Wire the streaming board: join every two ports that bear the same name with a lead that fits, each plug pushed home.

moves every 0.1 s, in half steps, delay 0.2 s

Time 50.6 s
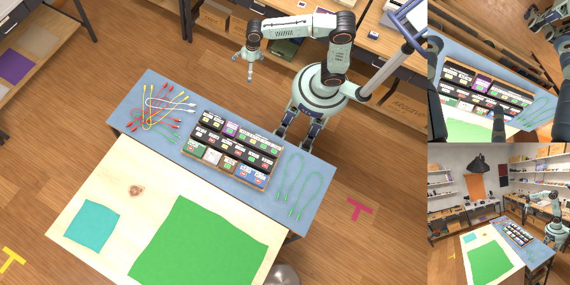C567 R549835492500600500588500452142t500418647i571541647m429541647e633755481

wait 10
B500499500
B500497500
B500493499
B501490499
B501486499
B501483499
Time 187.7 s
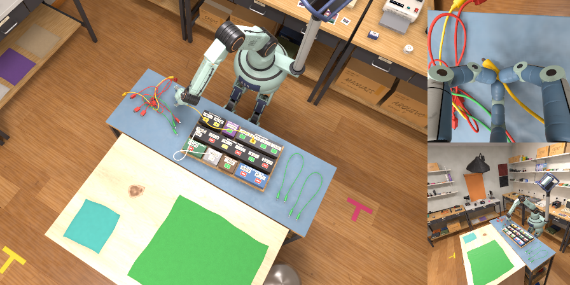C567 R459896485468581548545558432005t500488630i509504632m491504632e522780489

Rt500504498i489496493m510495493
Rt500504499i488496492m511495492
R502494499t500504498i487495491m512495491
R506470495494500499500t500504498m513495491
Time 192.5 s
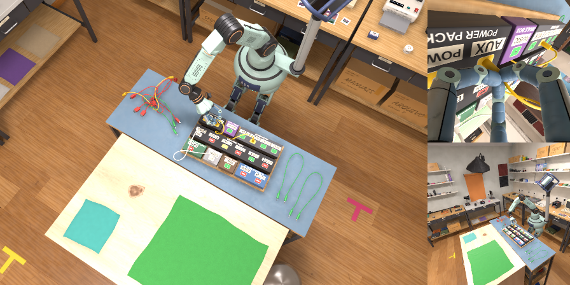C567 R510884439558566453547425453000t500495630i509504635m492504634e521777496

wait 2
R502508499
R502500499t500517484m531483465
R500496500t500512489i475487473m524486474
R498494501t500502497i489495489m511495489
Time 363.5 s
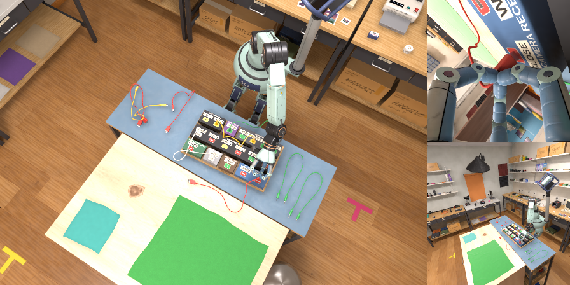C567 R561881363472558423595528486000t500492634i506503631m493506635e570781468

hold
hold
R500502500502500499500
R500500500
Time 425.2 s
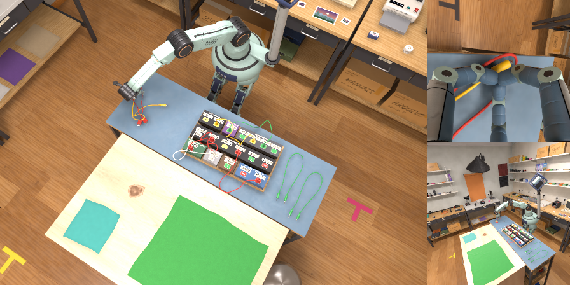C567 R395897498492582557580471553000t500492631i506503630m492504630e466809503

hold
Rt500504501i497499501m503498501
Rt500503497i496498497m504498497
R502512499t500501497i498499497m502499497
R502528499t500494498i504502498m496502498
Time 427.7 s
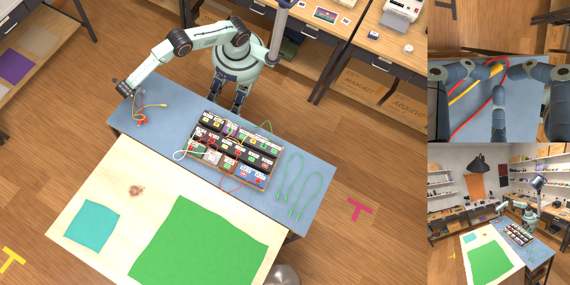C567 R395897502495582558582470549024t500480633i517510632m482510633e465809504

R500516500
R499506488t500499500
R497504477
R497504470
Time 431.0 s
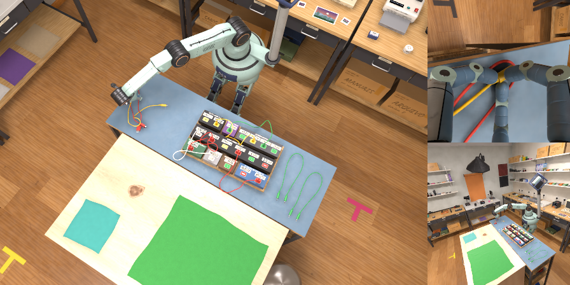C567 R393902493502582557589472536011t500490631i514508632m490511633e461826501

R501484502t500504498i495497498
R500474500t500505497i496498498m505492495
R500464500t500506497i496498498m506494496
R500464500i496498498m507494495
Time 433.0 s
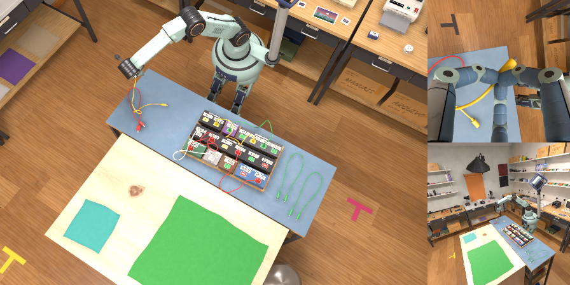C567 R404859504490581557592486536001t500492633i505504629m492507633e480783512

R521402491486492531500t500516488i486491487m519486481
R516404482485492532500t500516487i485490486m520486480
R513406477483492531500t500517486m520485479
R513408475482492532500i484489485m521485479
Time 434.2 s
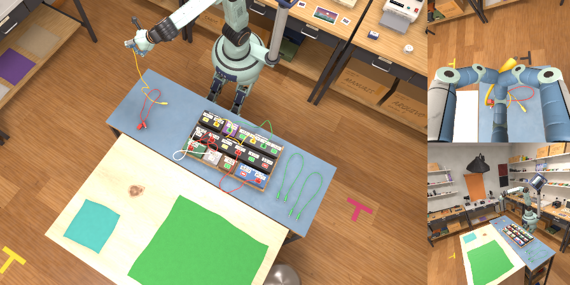C567 R414795489427566517566563541000t500493633i505504630m493507634e523754535

R515422460477484526500
R519422460474484525500
R522428460476484524500t500519484i482489483m522484476
R527436456474482523500t500520482i480488479m524483472
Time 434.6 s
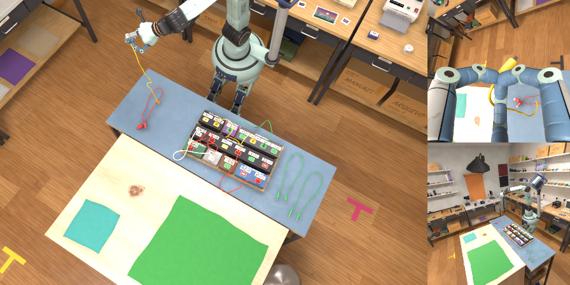C567 R417777480415552499549580535000t500493633i505504630m493507634e529753541

R532446457476478521500t500519484i482489483m522484476
R534460466480480516500
R531476478485484510500t500520482i480487479m524483472
R519490488491490505500i481488480m524483473
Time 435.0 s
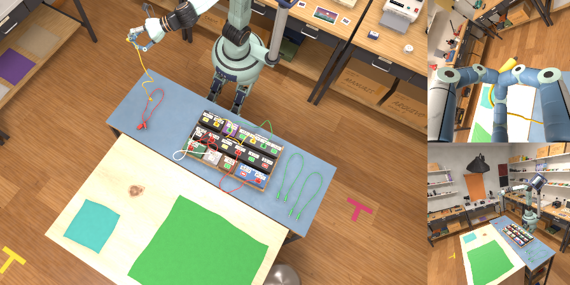C567 R423764471409536479531592525000t500493633i505504630m493508634e535752548

R506498495497496502500t500518485i483489484m521484477
R502500499498498501500
R500500500
hold
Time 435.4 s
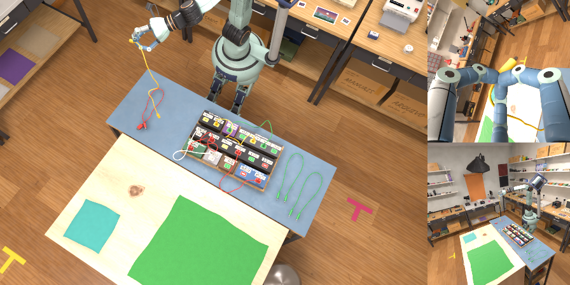C567 R426762468410532471526594521000t500493633i505504630m493508634e538751551

hold
hold
hold
hold
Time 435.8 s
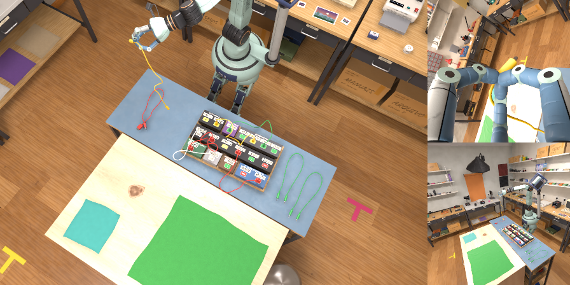C567 R426762468410531471526594521000t500493633i505504630m493508634e538751552

hold
hold
hold
hold
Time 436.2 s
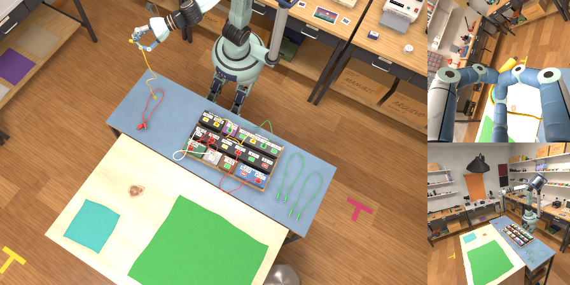C567 R426762468410531471526594521000t500493633i505504630m493508634e538751552

hold
hold
hold
hold
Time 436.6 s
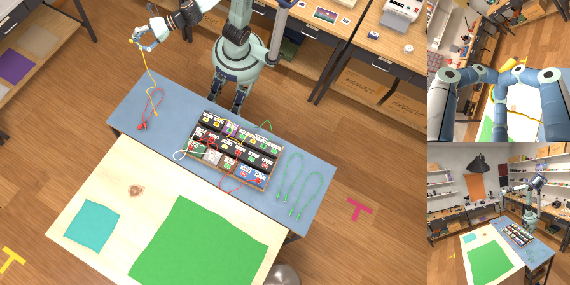C567 R426762468410531471526594521000t500493633i505504630m493508634e538751552

hold
hold
hold
hold
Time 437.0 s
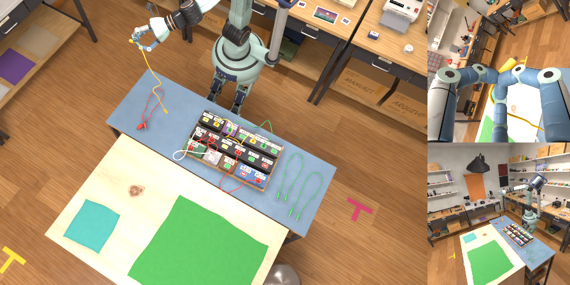C567 R426762468410531471526594521000t500493633i505504630m493508634e538751552

hold
hold
hold
hold
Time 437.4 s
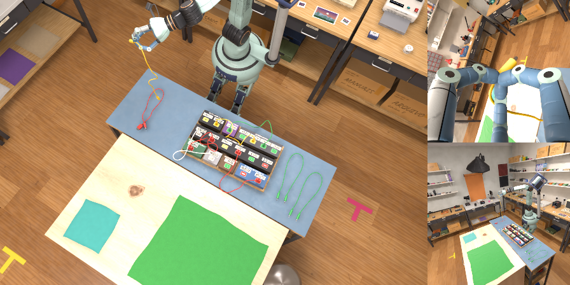C567 R426762468410531471526594521000t500493633i505504630m493508634e538751552

hold
hold
hold
hold
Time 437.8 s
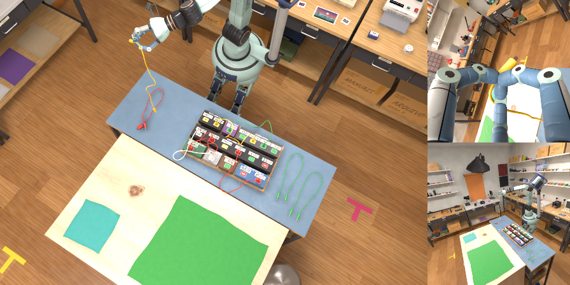C567 R426762468410531471526594521000t500493633i505504630m493508634e538751552

hold
hold
hold
hold
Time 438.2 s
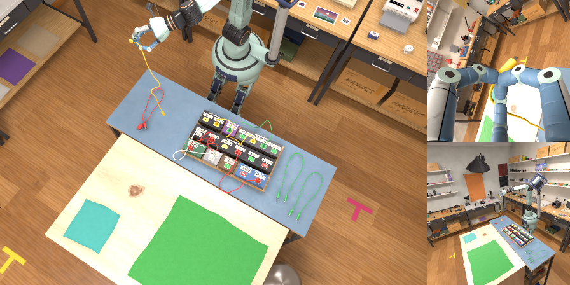C567 R426762468410531471526594521000t500493633i505504630m493508634e538751552

hold
hold
hold
hold
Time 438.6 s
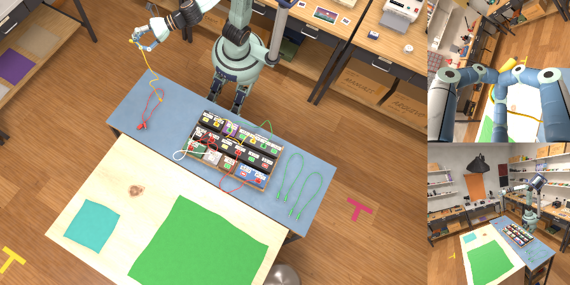C567 R426762468410531471526594521000t500493633i505504630m493508634e538751552

hold
hold
hold
hold
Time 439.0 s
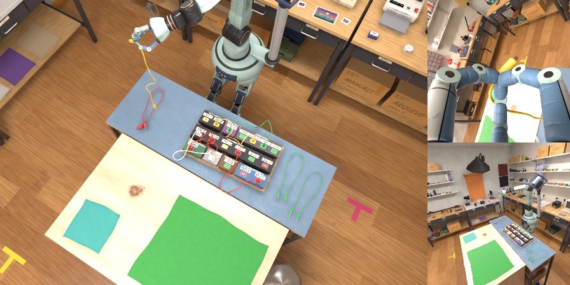C567 R426762468410531471526594521000t500493633i505504630m493508634e538751552

hold
hold
hold
hold
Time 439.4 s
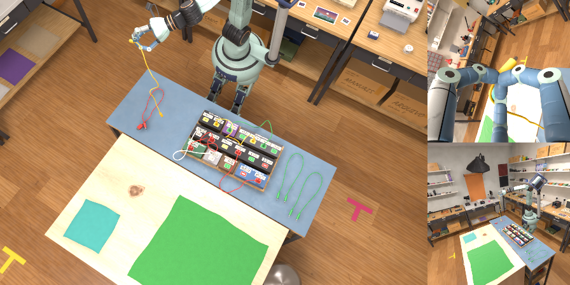C567 R426762468410531471526594521000t500493633i505504630m493508634e538751552

hold
hold
hold
hold
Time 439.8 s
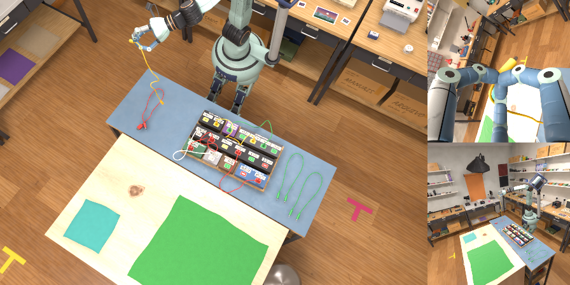C567 R426762468410531471526594521000t500493633i505504630m493508634e538751552

hold
hold
hold
hold
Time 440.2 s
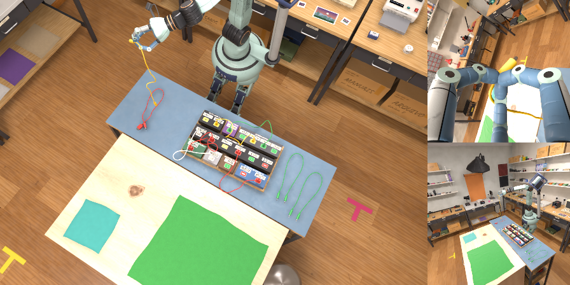C567 R426762468410531471526594521000t500493633i505504630m493508634e538751552

hold
hold
hold
hold
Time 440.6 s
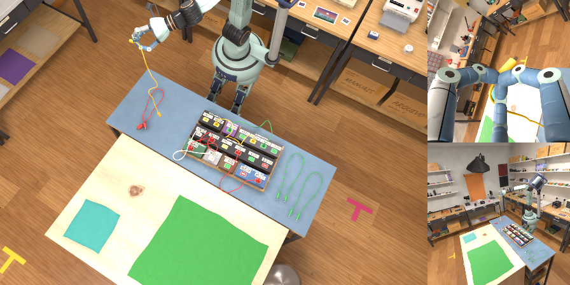C567 R426762468410531471526594521000t500493633i505504630m493508634e538751552

hold
hold
hold
hold
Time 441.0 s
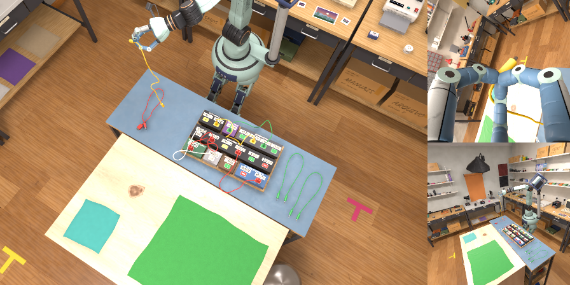C567 R426762468410531471526594521000t500493633i505504630m493508634e538751552

hold
hold
hold
hold
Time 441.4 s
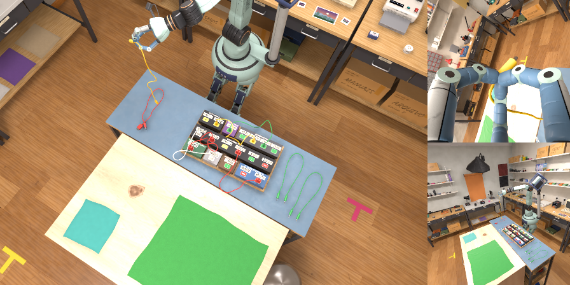C567 R426762468410531471526594521000t500493633i505504630m493508634e538751552

hold
hold
hold
hold
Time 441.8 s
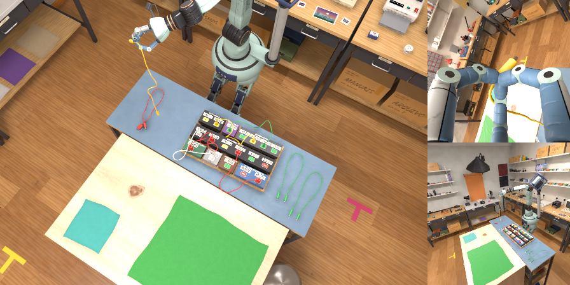C567 R426762468410531471526594521000t500493633i505504630m493508634e538751552

hold
hold
hold
hold
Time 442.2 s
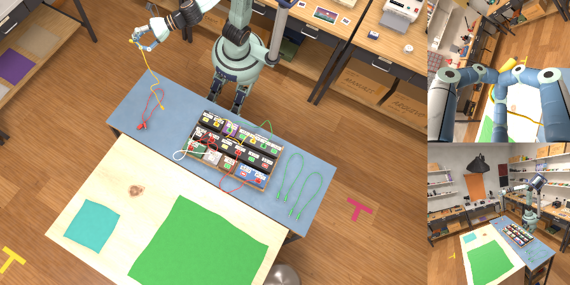C567 R426762468410531471526594521000t500493633i505504630m493508634e538751552

hold
hold
hold
hold
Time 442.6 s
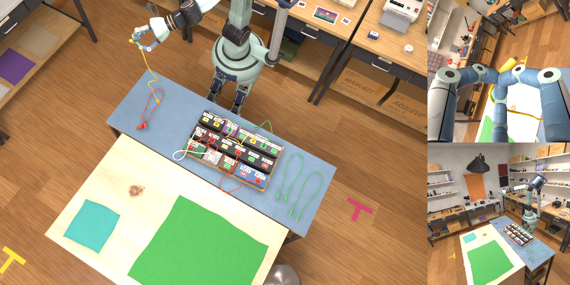C567 R426762468410531471526594521000t500493633i505504630m493508634e538751552

hold
hold
hold
hold
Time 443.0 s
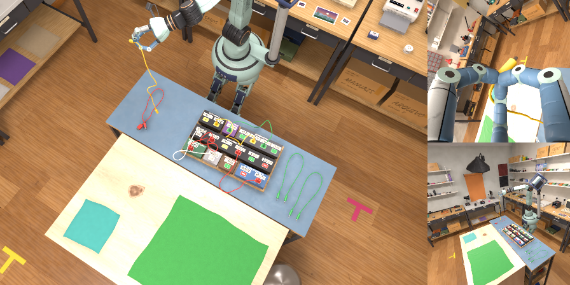C567 R426762468410531471526594521000t500493633i505504630m493508634e538751552

hold
hold
hold
hold
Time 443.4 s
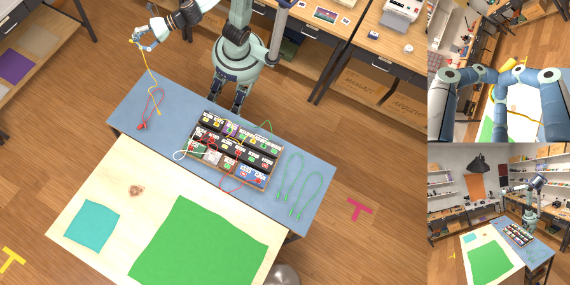C567 R426762468410531471526594521000t500493633i505504630m493508634e538751552

hold
hold
hold
hold
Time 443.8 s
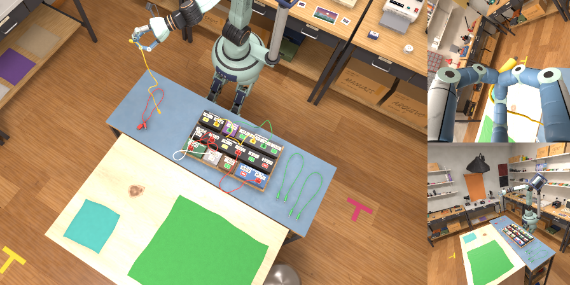C567 R426762468410531471526594521000t500493633i505504630m493508634e538751552

hold
hold
hold
hold
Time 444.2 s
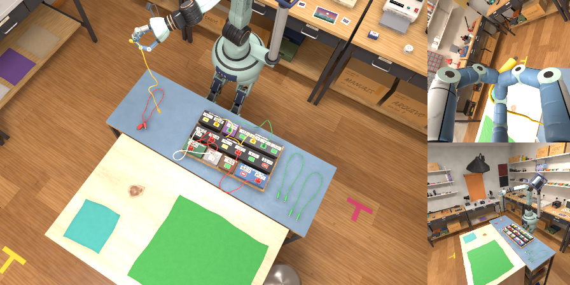C567 R426762468410531471526594521000t500493633i505504630m493508634e538751552

hold
hold
hold
hold
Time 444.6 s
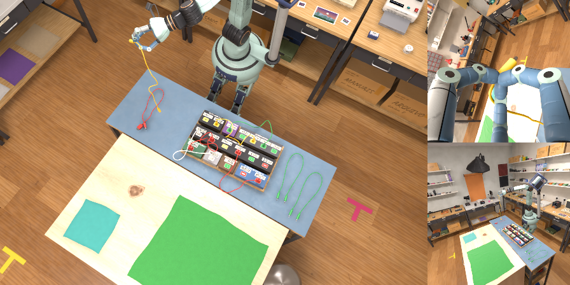C567 R426762468410531471526594521000t500493633i505504630m493508634e538751552

hold
hold
hold
hold
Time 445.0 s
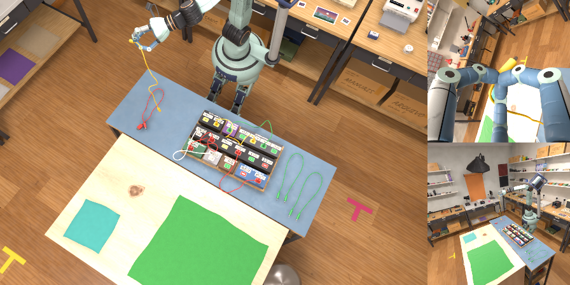C567 R426762468410531471526594521000t500493633i505504630m493508634e538751552

hold
hold
hold
hold
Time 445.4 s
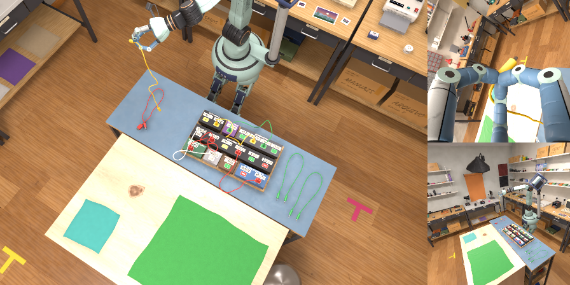C567 R426762468410531471526594521000t500493633i505504630m493508634e538751552

hold
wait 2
R508500504
R518502506500498500500
R530502512500496500500
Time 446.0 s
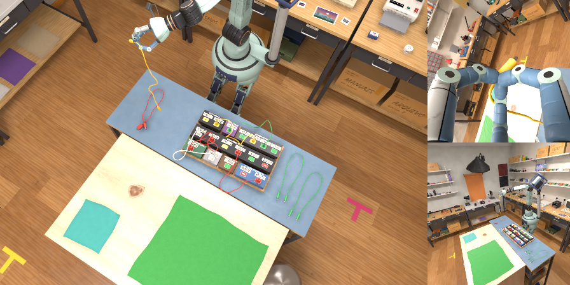C567 R426762468410531471526594521000t500493633i505504630m493508634e538751552

R537504514500496500500
R540504515499494498500
R540506515498492497500
R541508514496492498500
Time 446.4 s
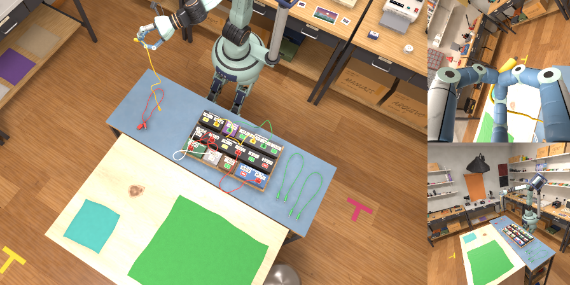C567 R432762470410531469525594521000t500493633i505504630m493508634e542752557

R541512514497492500500t500519484i482488482m523484476
R541514511497492500500t500518485i483489484m521484477
R542516508496490498500t500519484i482488482m523484475
R542522502495490497500t500518485i483489484m522484477
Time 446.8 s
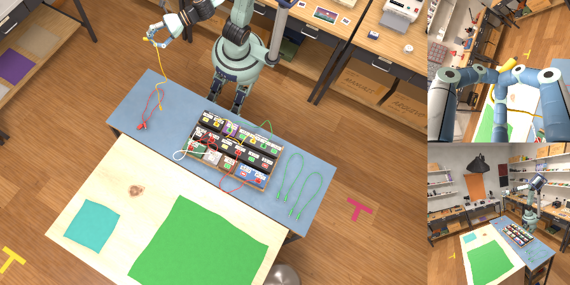C567 R441764473412531463525595521000t500493634i505504630m493508634e547753565

R542528495496488495500t500519484i482488482m523483475
R539538488498486494500t500518485i483489484m522484477
R538552483497484492500t500519484i482488482m523483475
R540572479499484488500t500518484i483489483m522484476
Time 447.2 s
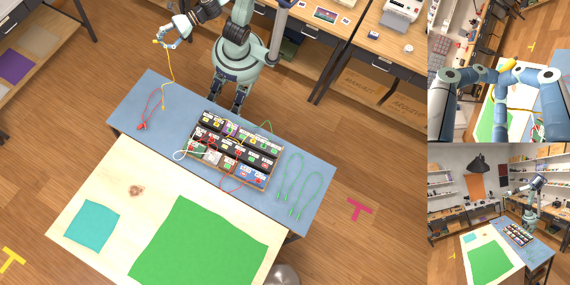C567 R450769474416531455524595519000t500493634i505504630m493508634e551755573

R543584477500482487500t500519483i482488481m523483474
R548584470499480486500t500521481i479487478m525482471
R554578462495478484500t500523479i477486475m527481467
R558570454494476482500t500524477i477485473m528480465
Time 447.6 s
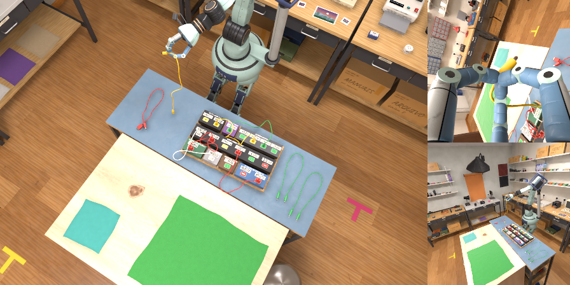C567 R459783469424536446529593521000t500493634i505504630m493508634e551756577

R561566445494474482500
R562558439494472482500
R562554433494472479500
R563552431493474478500
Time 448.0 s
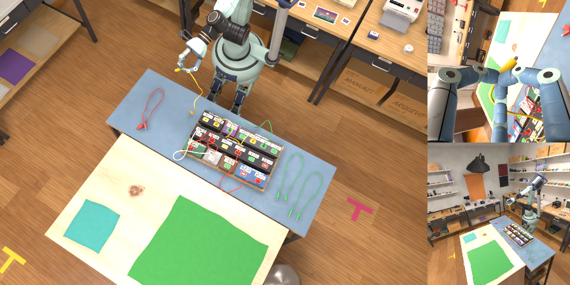C567 R471799459439541432536591523000t500493634i505505630m493508634e548755577

R561554429494476477500
R560556430496476478500
R557558433497478477500
R556566438499480473500
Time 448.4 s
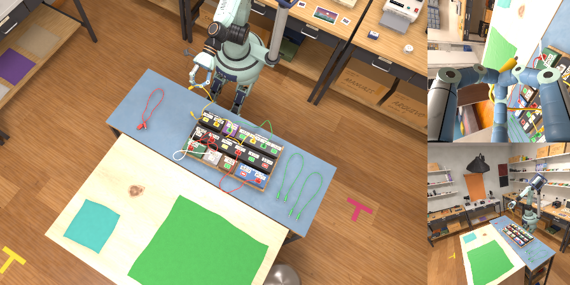C567 R485810445460546421545585527000t500493634i505505630m493508634e541753570

R554572442502480473500
R551578445503482472500
R548580447505484471500
R543582451508486471500
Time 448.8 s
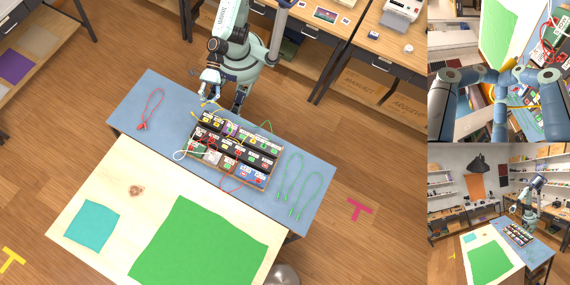C567 R497823432480551416555577534000t500493634i505505630m493508634e535752556

R540586454509486473500
R538588458509488475500
R536590459510490477500
R534592463511492476500
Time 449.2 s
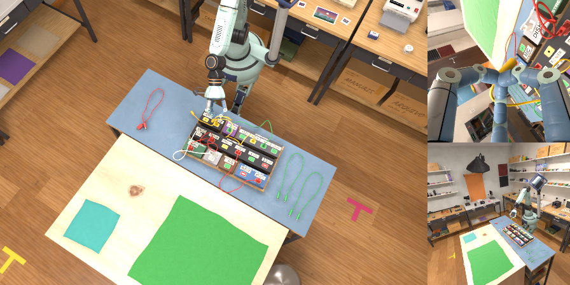C567 R507841421501558418565562544000t500493634i505505630m493508634e528753538

R531592465513492477500
R528594468511492481500
R526592472512494486500
R520574480510496490500
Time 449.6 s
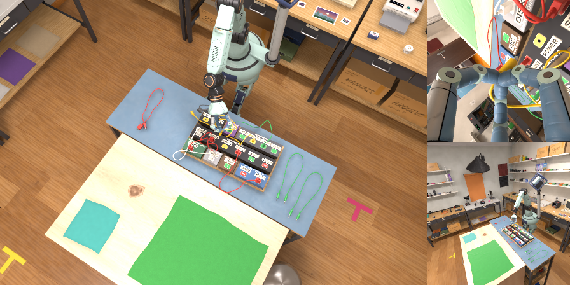C567 R515861413516563424571546553000t500493634i505505630m493508634e522760518

R513552487506498495500
R506526495504498499500t500523479i478485475m527481467
Rt500520483i481487481m524483474
Rt500518484i483488483m522483476
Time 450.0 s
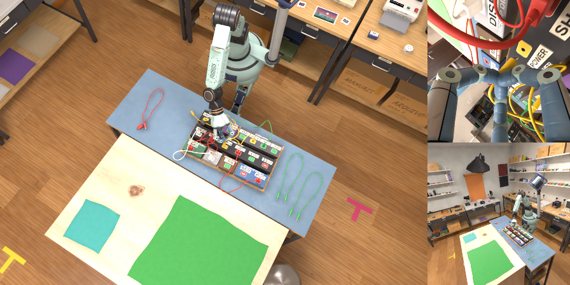C567 R520877408524566429573536559000t500493634i505505630m493508634e518768504

R498500501i482488483
hold
hold
hold
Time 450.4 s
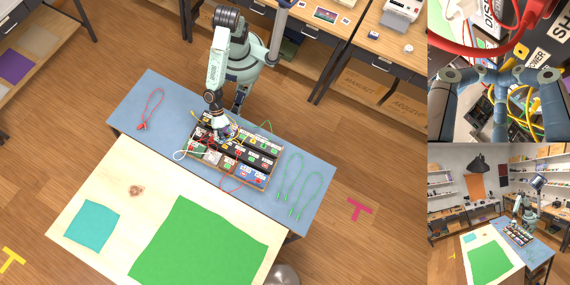C567 R520878408524567430572535559000t500493634i505504631m493508635e518768503

R500506500498500497500
R498510501496500495500
R497512502495500497500
R500510500
R503508498
